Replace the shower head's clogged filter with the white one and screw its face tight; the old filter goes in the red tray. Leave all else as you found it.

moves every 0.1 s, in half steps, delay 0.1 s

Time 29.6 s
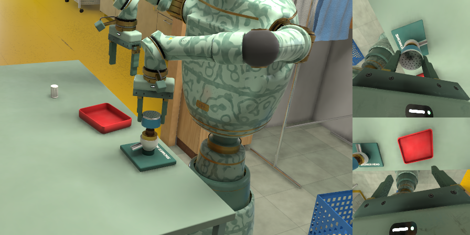C525 R472633606500600500433500575086e442568671 L498649555500600500400500502055e558578519

R524504455500500500475 L474472417
R532506439 L471492402
R539508425 L469502396
R545508415 L468502395
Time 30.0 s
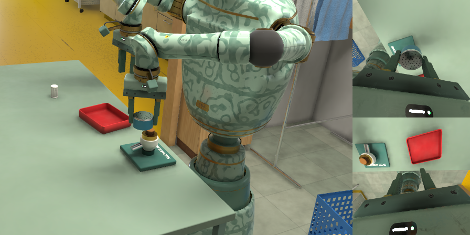C525 R479635593500600500433500574046e444568655 L491645534501600500400501501055e561579518

R547508411 L468502395
R547510411 L467502398
R547510411 L471504405
R547510411 L474502417
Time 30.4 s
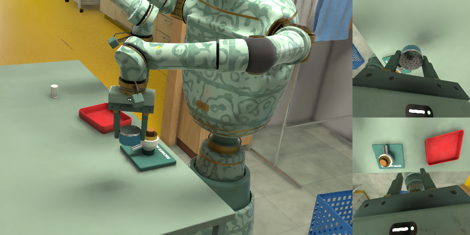C525 R488637574500600501433499575046e452570636 L484645513501600501400501501055e556584520

R544514418 L481500440498500501500
R540522429 L487500462
R529530444 L493500483
R521534460 L498500497498500501500
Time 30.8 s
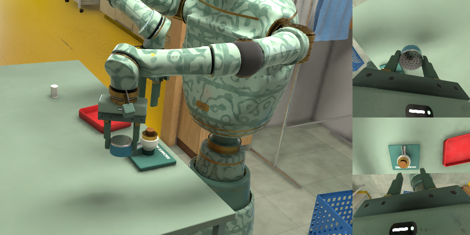C525 R496641559500600501433499574046e463574621 L481646503501600500400501501055e551587523

R511532477
R505526489
R500516497
R500508500
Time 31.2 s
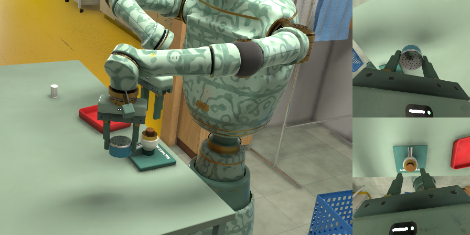C525 R498647555500600500433500574046e465577618 L481646503500600500400500501055e551587523

hold
hold
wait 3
R501496502
hold
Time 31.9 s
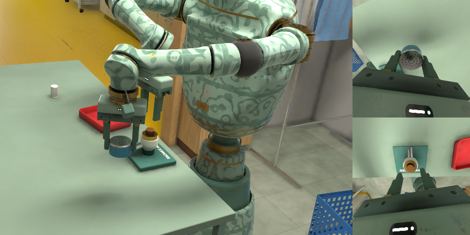C525 R498648555500600500433500574046e465578618 L481646504500600500400500501055e551587523

R501498502
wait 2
R503508500
R506518501
R506528501
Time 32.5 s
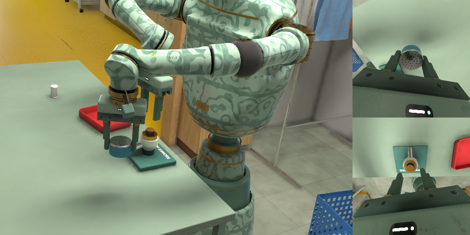C525 R498649556500600500433500574046e465579618 L481646504500600500400500501055e551587523

R506534501
R503538500
R503536500
R501528502
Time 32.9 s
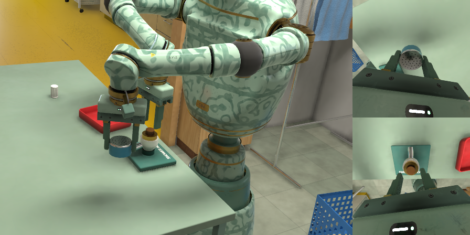C525 R499656555500600500433500575046e465583617 L481646504500600500400500501055e551587523

R501520502
R501512502
hold
hold
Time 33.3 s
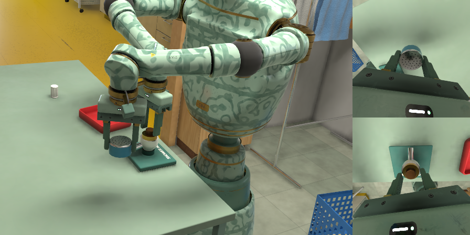C525 R499660556500600500433500575046e465585616 L481646504500600500400500501055e551587523

R501500502500500500460
R500500500500500500460
R500498500500500500468
L500498500
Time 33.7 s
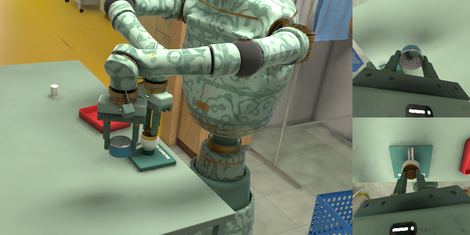C525 R499660556500600500433500574024e465585616 L481646503500600500400500501055e551587523

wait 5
R501486502
R501472502
R501456502
R501446502
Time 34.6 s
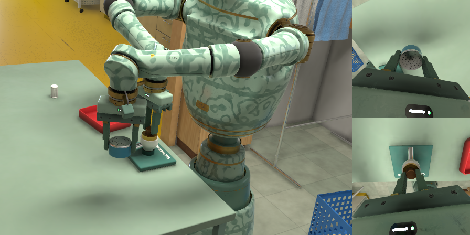C525 R499658555500600500433500574024e465583617 L481646503500600500400500501055e551587523

R500440503
R494428509
R474448536
R453482564
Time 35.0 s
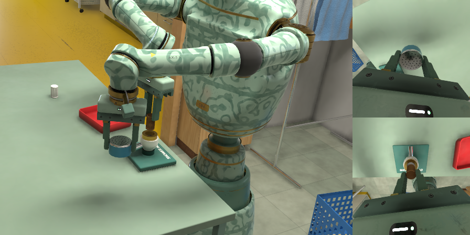C525 R498645557500600499433500574024e463575621 L481646503500600500400500501055e551586523

R438508582e434502575
R435514587e436508581
R436514589
R436512589
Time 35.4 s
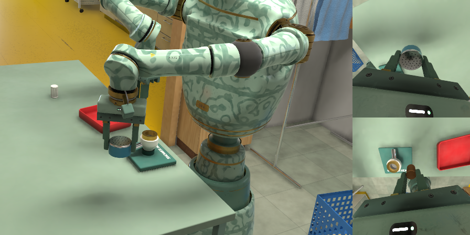C525 R485646573500600499433501575024e450575638 L481646503500600500400500501055e551587523

R434512590
R434514590
R436522586
R442530580
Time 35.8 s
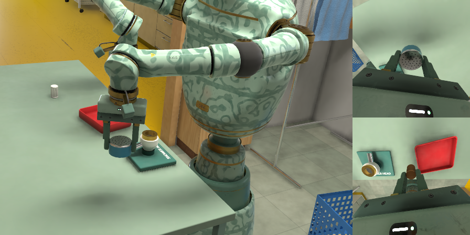C525 R472648592500600499433501575024e442576658 L481646503500600500400500501055e551587523

R454540563
R469548545
R483544525
R493532510
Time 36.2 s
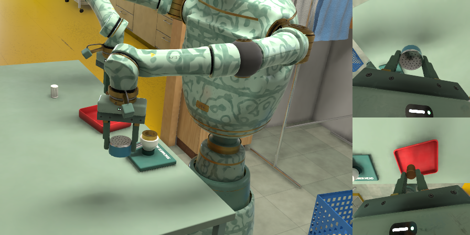C525 R463657603501600500433500575024e439580668 L481646503500600500400500501055e551587523

R500518503
R501508502
hold
hold
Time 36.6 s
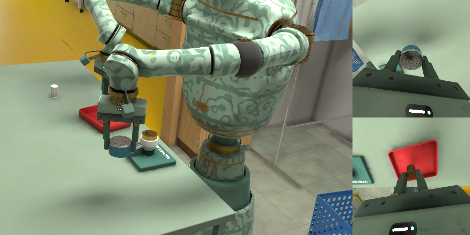C525 R463660604500600500433500574024e439582668 L481646503500600500400500501055e551587523

hold
R501510502
R501522502
R500534500
R500538500
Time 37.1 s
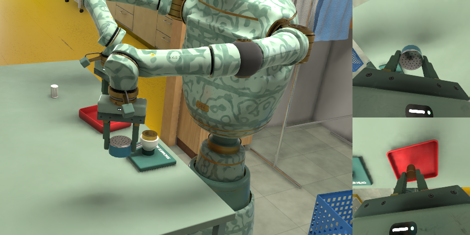C525 R463664604500600500433500575024e439584667 L481646503500600500400500501055e551587523

R501532502
R501524502
R501518502
R500516500
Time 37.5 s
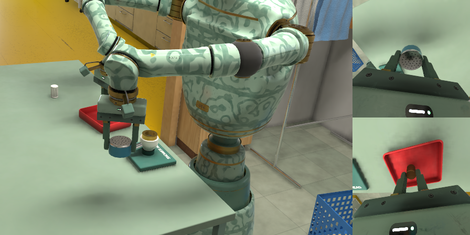C525 R463670604500600500433500575024e439588666 L481646503500600500400500501055e551587523

R500508500
hold
hold
R501500502500500500528
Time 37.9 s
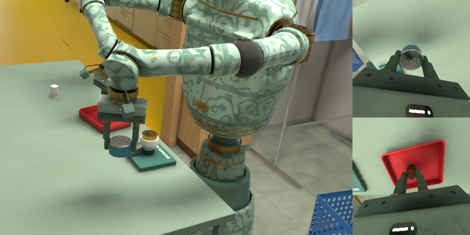C525 R463671604500600500433500575024e439588666 L481646503500600500400500501055e551587523

R501496502
R501490502
R500480500
R500464500
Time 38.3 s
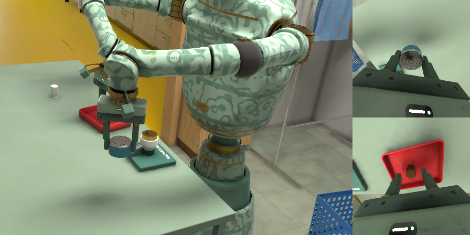C525 R463670604500600500433500575052e439587667 L481646503500600500400500501055e551587523

R500448503
R487436512500504500500
R470434527500510500500
R447454543500522500500
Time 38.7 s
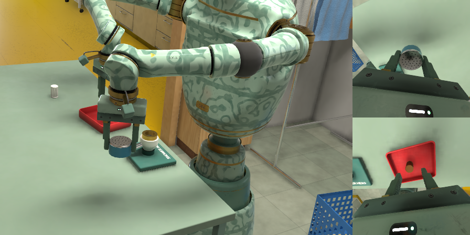C525 R459657607500600500436500577052e439580673 L481646503500600500400500501055e551587523

R430480556500530500500
R423496564502536499500
R421498565500538500500
R421498565501536502500
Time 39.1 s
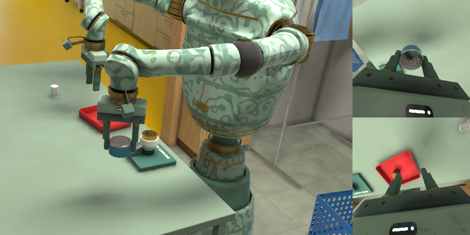C525 R444655619500600499457501590052e440581689 L481646503500600500400500501055e551587523

R421500565501536502500
R421500565500536500500
R421500565500538500500
R421500565501538502500
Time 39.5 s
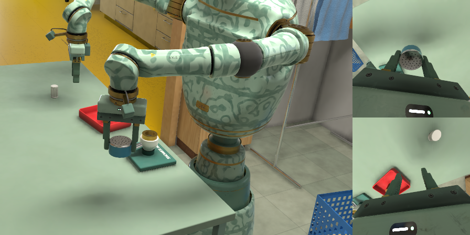C525 R427655633501600499482501598052e443583702 L481646503500600500400500501055e551587523

R422502562501536502500
R431506555501528502500
R443514547500520500500
R464520531500512500500
